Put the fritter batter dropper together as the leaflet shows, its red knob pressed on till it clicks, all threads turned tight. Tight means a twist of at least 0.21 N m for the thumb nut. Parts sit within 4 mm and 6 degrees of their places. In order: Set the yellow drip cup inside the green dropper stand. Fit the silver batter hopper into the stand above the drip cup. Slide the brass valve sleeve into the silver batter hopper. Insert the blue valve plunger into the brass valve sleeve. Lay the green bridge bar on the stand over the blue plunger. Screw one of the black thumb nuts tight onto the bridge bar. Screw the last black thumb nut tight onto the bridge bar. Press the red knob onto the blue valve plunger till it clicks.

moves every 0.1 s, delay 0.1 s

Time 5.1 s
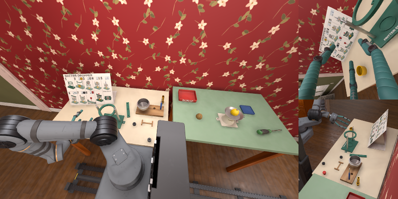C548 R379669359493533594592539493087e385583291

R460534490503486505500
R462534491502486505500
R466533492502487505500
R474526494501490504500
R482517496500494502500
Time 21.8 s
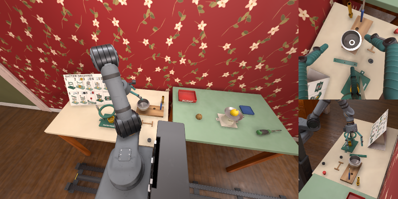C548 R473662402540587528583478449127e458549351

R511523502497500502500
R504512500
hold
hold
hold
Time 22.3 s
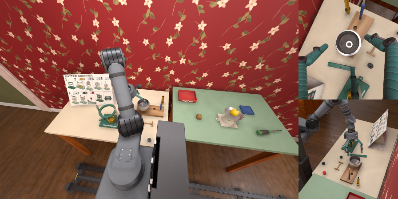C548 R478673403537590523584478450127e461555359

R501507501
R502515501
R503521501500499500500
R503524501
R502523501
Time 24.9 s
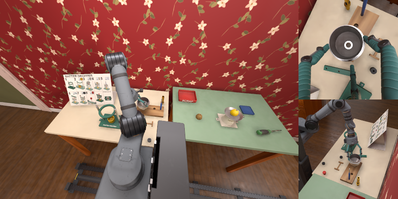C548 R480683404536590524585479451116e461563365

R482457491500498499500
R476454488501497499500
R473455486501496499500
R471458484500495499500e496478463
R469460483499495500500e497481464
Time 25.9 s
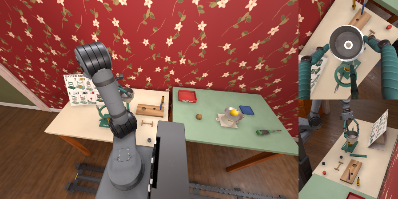C548 R450641387533590529591478464116e456539330

R458476476500494500500
R456481475500494499500
R455487474500493499500
R455498475500493500500
R457510477500493500500
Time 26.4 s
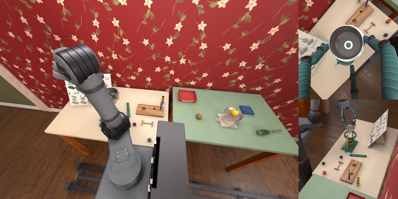C548 R428631374529590533594478476116e450537320

R464525485500494500500
R472537493
R484543502500498501500
R494543509
R501535511
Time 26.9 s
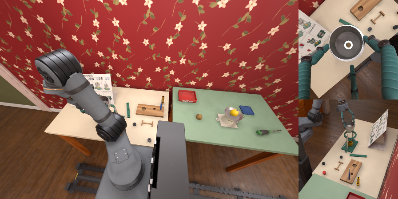C548 R413648369527590535596478483116e433541322

R503524509
R502511505
hold
hold
hold
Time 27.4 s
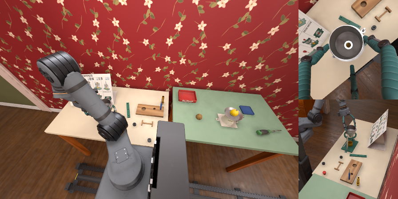C548 R413657372526590535596479483116e427546328

R502505500
R503511499
R502515498501500499500
R501517498
R501518499
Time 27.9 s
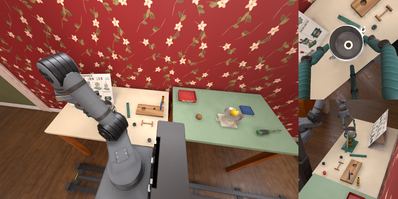C548 R414663372527590535596478482116e425548329

R501518499
R500515500
R500511500
R500508500
R501507499
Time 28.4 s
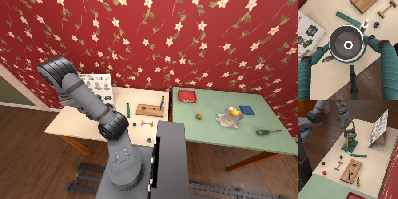C548 R414671372527590535596478482116e419553332

hold
R500500500
R500499500
hold
R500500500500500500512
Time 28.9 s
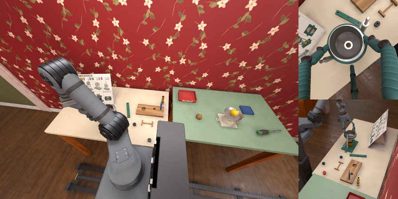C548 R414673372527590535596478483116e418554333

hold
hold
hold
hold
hold
R500491500
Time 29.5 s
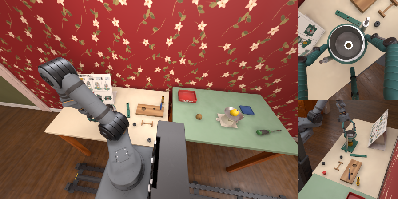C548 R414673372527590535596478483128e418554333

R500483500
R500485500
R501491500
R500496500
hold
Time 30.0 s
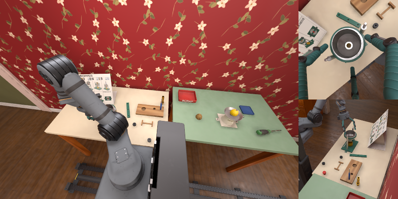C548 R414667372527590535596478483128e421550331

hold
hold
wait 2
R500499500e505503499
Re507505497
Re508506496
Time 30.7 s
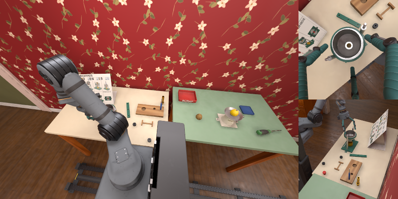C548 R414666372527590535596478483128e422550330

Re508507495
Re510509494
R500499501e511510493
Re511511493
Re510512493
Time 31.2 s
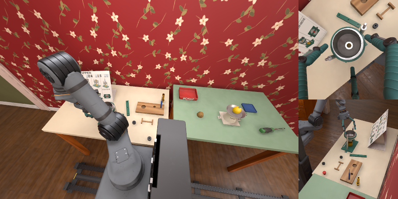C548 R414658372527590535596478483128e428546327

Re510513493
Re510514493
Re510515493
Re510516493
Re508515494
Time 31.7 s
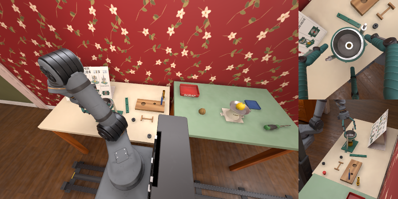C548 R414647372527590535596478483128e434542324

R500501500e506512496
Re505510497
Re504509497
hold
hold
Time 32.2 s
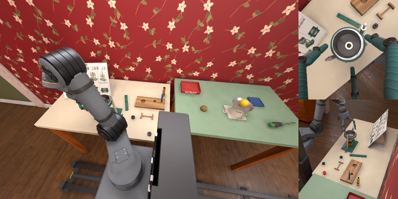C548 R414638372527590535596478483128e437540321

hold
hold
R500493499
R500484500500501500500
R502478502501502501500
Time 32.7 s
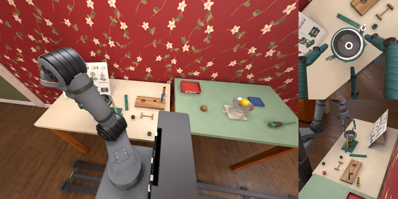C548 R414636372527590535596478483128e438540320

R507476505501504501460
R519474512502509503460
R532476520503514505460
R542483525503516505460
R546490528503516505460
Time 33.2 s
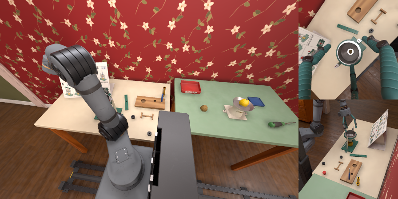C548 R424623378527590534593485467108e447537319

R547496529504515504460
R549499528504514504460
R549501527503513504464
R549502527503512504500
R549504528503512503500
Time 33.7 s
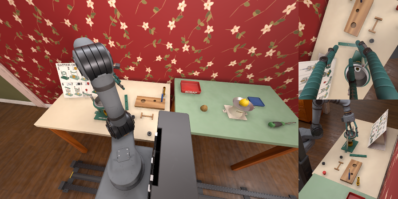C548 R450622393528591531582495442063e459537322

R549505527503512503500
R549506526503511503500
R549507525504511503500
R550508524504511503500
R550508524503511503500
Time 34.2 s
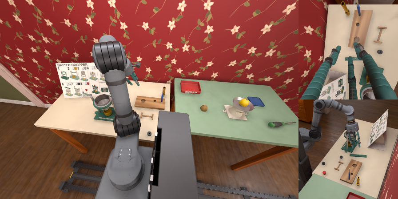C548 R476625407529591530567503426050e469538331

R550510524503511504500
R550511523503512504500
R550512521504512503500
R550513520504512503500
R550516517504512503500
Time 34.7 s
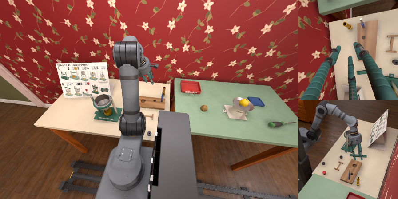C548 R503631420529592528549511413050e481542343

R550519515504512503500
R548522512504512503500
R544523508503512503500
R534521504503509502500
R522516501502505501500
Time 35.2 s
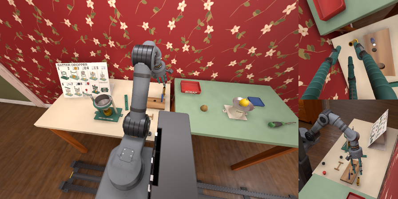C548 R529643426529592526527518405050e494550353

R509508500
R502502500501501500500
hold
hold
R498507502
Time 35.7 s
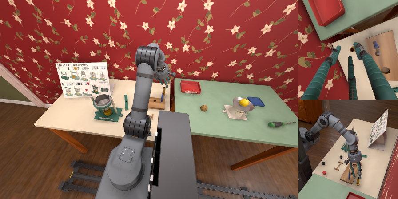C548 R533646426529592527524520405050e498552355

R497514504499499500500
R498518504
R499518504
R500517502
R501515502
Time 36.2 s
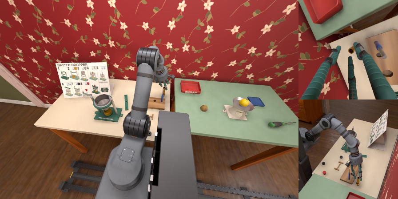C548 R532653428529592526524519405050e498555359

R501509501
hold
hold
R500499500500500500470
hold
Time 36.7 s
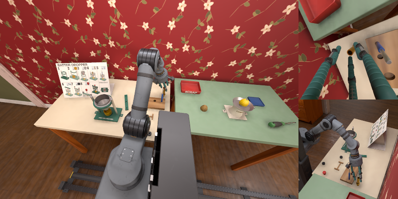C548 R533657428529592526524519405050e499557361

hold
hold
hold
hold
hold
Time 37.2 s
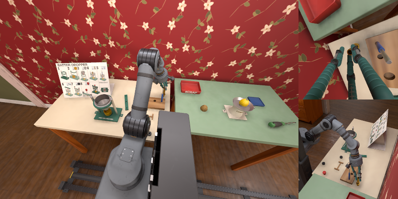C548 R533656428529592526524519405027e499557361

hold
hold
R500500501500500500504
hold
R500500500
hold
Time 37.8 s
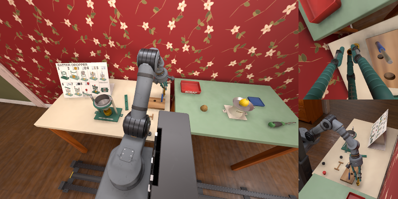C548 R533656429529592526524519405027e499557361

hold
hold
R499493500500499500500
R495485500500498500500
R483480500500496500500
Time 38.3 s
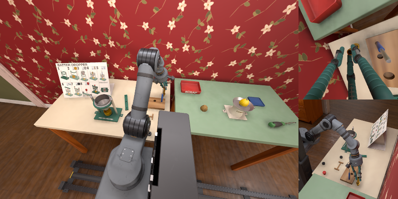C548 R532655428529592526525519405027e499556360

R470478499500494500500
R459475498500492500500
R453473497500491500500
R450473494500491500500
R450473493500492500500
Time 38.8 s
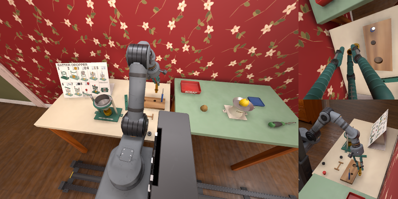C548 R513642427525592530538520410027e490549353

R451473491500493500500
R451473490499493500500
R451474488499493500500
R451474487500493500500
R452474485500493501500
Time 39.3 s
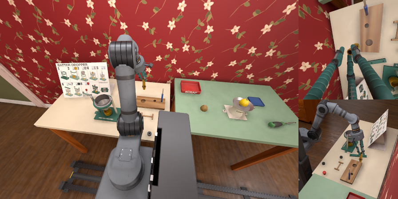C548 R486627422521592533550519416027e477542342

R453474483500493501500
R453475482500493500500
R453476480500493500500
R453477478500493500500
R454478476499493500500
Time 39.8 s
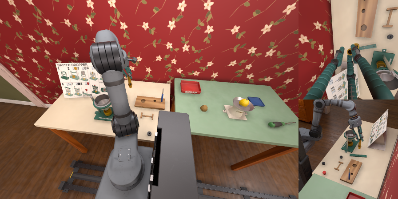C548 R461614412516592536561520423027e468538330

R455480473499492500500
R455482471500492501500
R456485468500491500500
R456489466500490500500
R458497464499490500500
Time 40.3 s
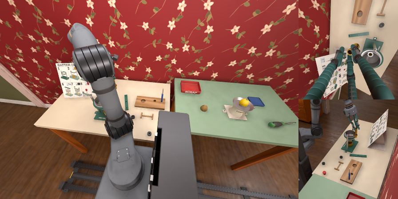C548 R437604396510592538572520434027e461536319

R461506462499489500500
R468520466499488500500
R476533473499487501500
R485544484499489501500
R492548494499491501500
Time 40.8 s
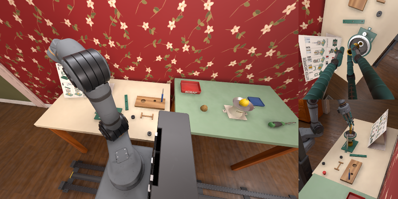C548 R420611380503592540584519449027e460536310

R497540500499494500500
R500528503499497500500
R501514503
R501504501500499500500
hold
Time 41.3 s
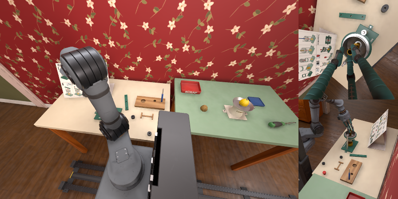C548 R418630379499592539588519457027e457536313

hold
hold
R500500500
R500502500
R500504500501500500500
R500505499
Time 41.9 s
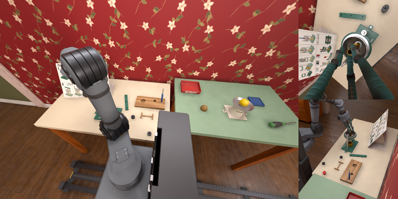C548 R418630379499592539589519458027e457536313

R500505499501500499500
R500504500
R500505500
R500505499
R500504499
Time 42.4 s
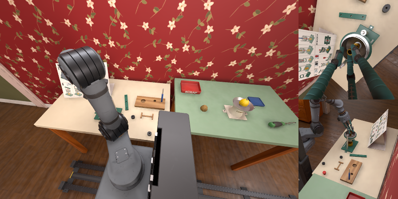C548 R418633379499591541589519458027e456536313

R500504500
R500505500
R500505500
R500505500
R500505500
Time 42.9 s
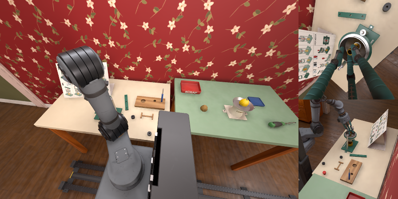C548 R418636379499591541589519458027e455536314

R500505499
R500505499
R500504500
R500504500
R500504500
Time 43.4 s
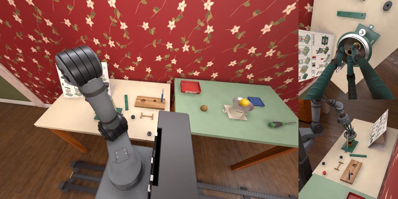C548 R418639379499591541589519458027e453536315

hold
R500499500
hold
R500500500
hold
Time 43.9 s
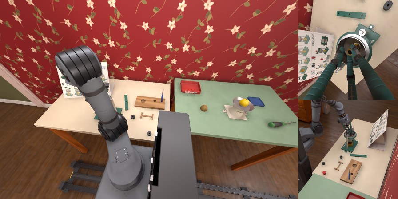C548 R418639379499591541589519458027e453536316

hold
hold
R500499500500500500510
R500500500500500500509
hold
hold
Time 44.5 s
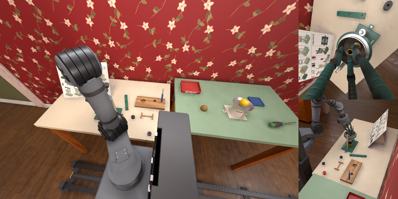C548 R418639379499591541589519458034e452536316

hold
hold
R500490500
R501480500500501501500
R503472500500503501500
R506470501500505501500
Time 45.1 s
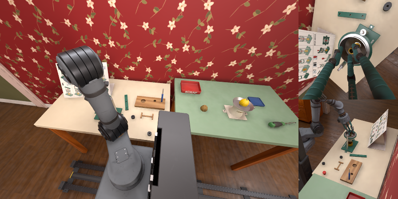C548 R418635379499591541588520458036e455536314

R513470504500510503500
R522473508500515505500
R530479510500518505500
R534484510500519505500
R538489511500519505500
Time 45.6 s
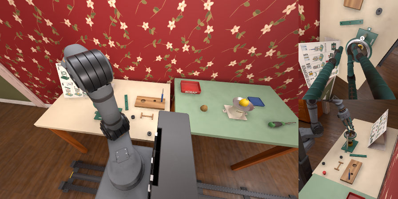C548 R427621381502591541576525440036e463536309

R543493512500519505500
R547498512500519505500
R550500513501519505500
R552503512501519505500
R553505512501518505500
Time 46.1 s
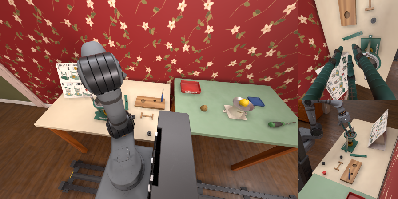C548 R450617388506592539547532418036e470536307

R554507511501518505500
R555509511501519504500
R555510510502519504500
R555511509502518505500
R554511508502518505500
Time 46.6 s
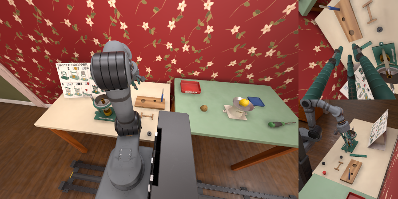C548 R480622394511592538513536408036e477536310

R553512509502519504500
R551512509502519504500
R549512508502518504500
R548511507502518504500
R544510506502517504500
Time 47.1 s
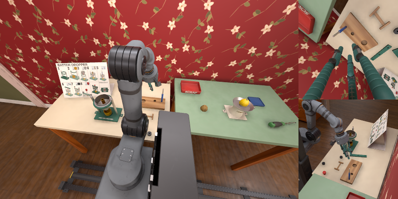C548 R508628398515592536478538410036e486536319

R534508505502514503500
R524506504502510502500e506503512
R513503503
hold
hold
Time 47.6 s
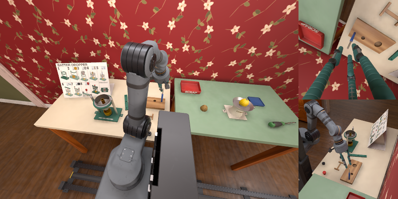C548 R524632401517592535456539419036e492538326

hold
R499505502
R499510504
R500515506
R500517506500500499500
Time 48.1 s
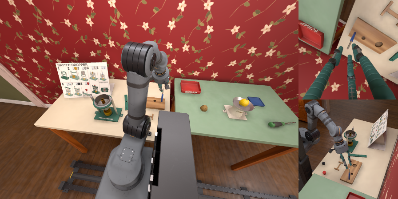C548 R524634402518592535457539419036e492538328

R501517504
R501516503
R501514502
R501512501
R500506501
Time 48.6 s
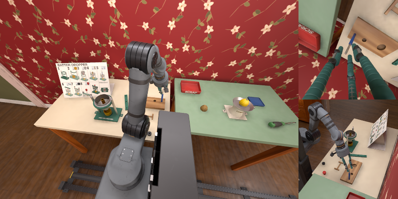C548 R524643404519592534457539419036e493540334

hold
R500500500
R500500500500500500471
hold
hold
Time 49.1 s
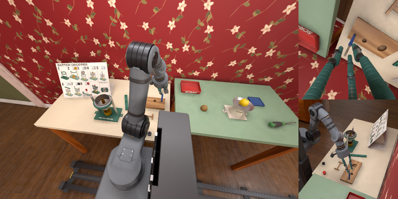C548 R524645404519592535457539419034e494540336

hold
hold
hold
hold
hold
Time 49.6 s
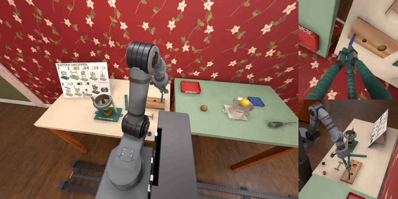C548 R524645405519592535457539419010e494540336

hold
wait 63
R500493500
R500485500
R500480500
R497477500500499500500
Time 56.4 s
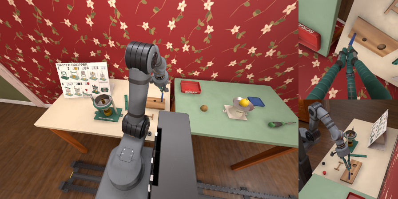C548 R524641404519592535457539419010e493540334

R487472498500497500500
R475467497500494500500
R463467496500491500500
R456469495500489500500
R452472494500488500500
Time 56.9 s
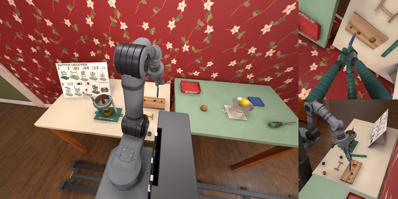C548 R512625403515592537466540415010e487537324

R450475494500487501500
R450476493499487501500
R450477492499487500500
R448478492500487500500
R448479491500487500500
